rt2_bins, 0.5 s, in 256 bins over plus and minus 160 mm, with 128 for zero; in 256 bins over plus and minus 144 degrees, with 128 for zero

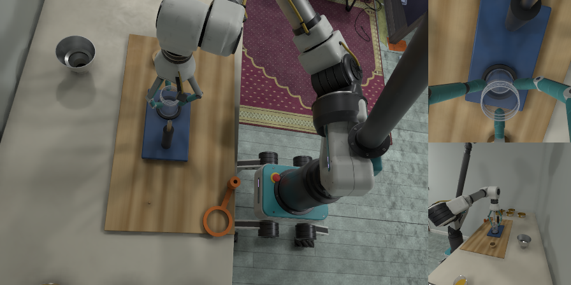R 577 -102 89, 0 0 -100, 96 -28 0, 45, tips 0 -28 199, 25 15 199, -25 15 199. Camera 587 262 817, -17 -33 -93, -98 -6 19

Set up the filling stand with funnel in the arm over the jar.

0 128 128 128 128 128 128 169 128 118 129 139 135 130 118 133 129
